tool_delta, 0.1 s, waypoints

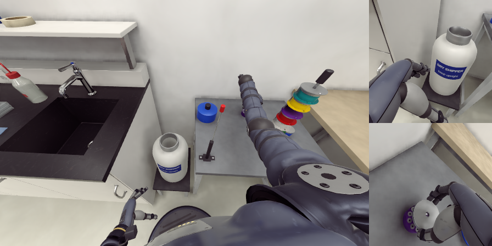R 435 545 620, 2 100 0, 100 -2 5, 60, tips 15 8 125, 23 83 125, 6 83 125, -10 43 56, -22 42 51. L -151 626 90, 55 77 33, 52 0 -85, 96, tips 15 12 123, 21 -106 124, 4 -106 125, -13 -107 122, -28 -104 102. Base. Head -21 49. Camera 1058, 0 75 66, 100 0 0

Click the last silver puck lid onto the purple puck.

R500500510500501500485t500516499i500493500m500493499r500500500l500500500 L500500499500500500500 B500500500 E501500
